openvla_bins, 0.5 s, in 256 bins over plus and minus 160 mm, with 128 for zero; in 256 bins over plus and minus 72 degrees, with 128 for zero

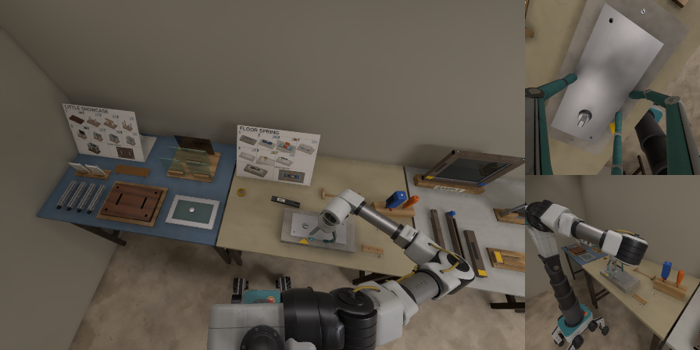R 271 279 1105, 0 50 86, -16 85 -50, 94, tips 0 -83 199, 25 30 198, -26 30 198. Base. Camera 1159, -1 -50 -87

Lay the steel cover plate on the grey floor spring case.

128 128 128 128 128 128 255 128 98 125 174 151 128 83 150 127 128 128 128
